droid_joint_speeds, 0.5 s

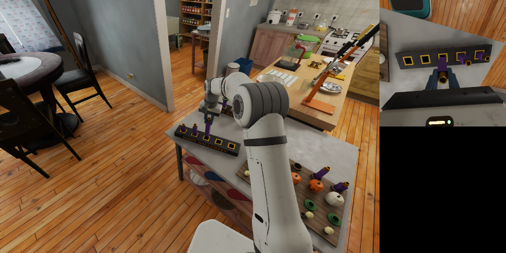R joints -36 44 75 0 61 32, 588 376 174, 0 0 -100, -7 100 0, 23. Torso joints 551. Base. Camera -4 188 745, 63 33 -71, 46 -89 0

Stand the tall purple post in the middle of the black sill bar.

[0.00, 0.03, 0.00, 0.00, -0.03, 0.00, 1.00, 0.000, 0.000, 0.000, 0.000]
